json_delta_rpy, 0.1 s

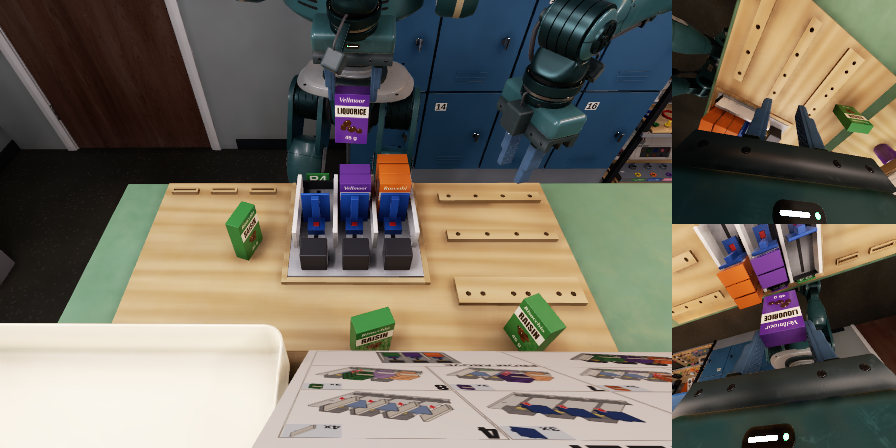R 348 66 1109, -26 -4 -97, 13 -99 0, 55. L 398 330 1043, -1 0 -100, 87 50 -1, 34. Base. Camera 903 164 1447, -63 -15 -76, -21 98 -1

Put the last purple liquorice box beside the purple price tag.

{"right": {"position": {"x": -1.2, "y": 0.9, "z": -23.5}, "rotation": {"roll": 0.0, "pitch": 0.2, "yaw": 0.5}, "grip": 0.45}}
